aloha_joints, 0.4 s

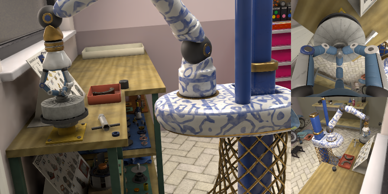R joints -37 33 -33 89 19 64 167, 542 118 942, 0 -1 -100, -98 -22 0, 14, tips 0 -15 131, 14 8 132, -13 7 132. Torso joints 478. Camera 325 1209 1225, -5 -96 -28, -99 8 -7
[-0.651, 0.571, -0.580, 1.559, 0.331, 1.114, 2.919, 0.10, 0.000, -0.015, 0.131, 0.014, 0.008, 0.132, -0.013, 0.007, 0.132, 0.478]

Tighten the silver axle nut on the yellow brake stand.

[-0.639, 0.561, -0.562, 1.552, 0.315, 1.122, 2.841, 0.12, 0.000, -0.016, 0.131, 0.015, 0.008, 0.132, -0.014, 0.008, 0.132, 0.478]
